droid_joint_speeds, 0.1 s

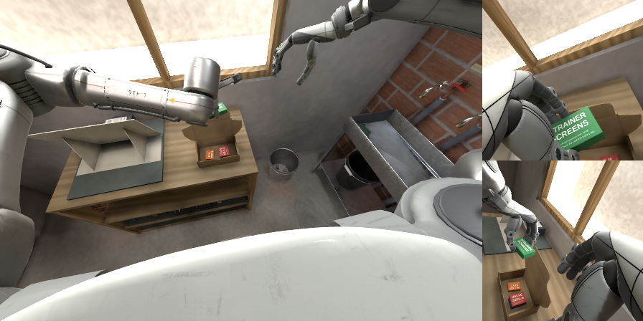R joints 70 88 -57 120 116 -47 3, 574 -252 1253, -10 28 -96, 69 71 14, 65, tips 12 11 134, 25 91 136, 7 92 136, -11 92 132. L joints 86 39 -87 122 46 -91 127, 608 -6 1131, 9 -13 -99, -95 -32 -4, 40, tips 14 -21 134, 25 -77 136, 6 -77 135, -11 -78 131. Torso joints 852. Base. Head -11 58. Camera 124 -18 1536, 52 -10 -85, -19 -98 0

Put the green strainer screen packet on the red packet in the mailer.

[0.00, -0.02, -0.01, -0.01, -0.01, -0.01, 0.01, 0.38, 0.000, 0.000, 0.000, 0.000, 0.000, 0.000, 0.000, 0.000, 0.000, 0.000, 0.000, 0.000, -0.01, 0.01, 0.00, -0.01, 0.00, 0.02, -0.01, 0.75, 0.000, 0.000, 0.000, 0.000, 0.000, 0.000, 0.000, 0.000, 0.000, 0.000, 0.000, 0.000, 0.000, -0.006, -0.056, 0.02, 0.00, 0.00]
